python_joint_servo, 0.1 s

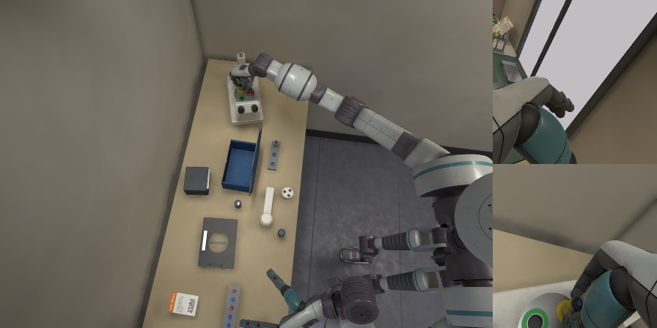R joints 63 50 -7 49 35 -61 9, 782 -845 106, 1 0 -100, 82 -57 1, 12, tips 21 35 153, 24 79 154, 9 55 88. L joints 83 35 -29 133 20 -115 120, 689 180 578, 78 -42 -47, -47 -88 1, 119, tips 21 14 152, 30 -130 154, 6 -130 154. Torso joints 493. Base. Camera 709 176 1518, 2 -38 -92, -100 -2 -2
right.servo_j([1.106, 0.874, -0.121, 0.852, 0.613, -1.058, 0.161])
right.gripper.move(0.012)
right.move_thumb(0.021, 0.035, 0.153)
right.move_index(0.024, 0.079, 0.154)
right.move_middle(0.009, 0.055, 0.088)
left.servo_j([1.445, 0.610, -0.505, 2.323, 0.342, -2.002, 2.097])
left.gripper.move(0.119)
left.move_thumb(0.021, 0.014, 0.152)
left.move_index(0.030, -0.130, 0.154)
left.move_middle(0.006, -0.130, 0.154)
torso.move(0.493)
base.move(0.000, 0.000, 0.000)

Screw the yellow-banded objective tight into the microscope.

right.servo_j([1.108, 0.874, -0.122, 0.850, 0.612, -1.059, 0.161])
right.gripper.move(0.013)
right.move_thumb(0.013, 0.035, 0.153)
right.move_index(0.032, 0.079, 0.155)
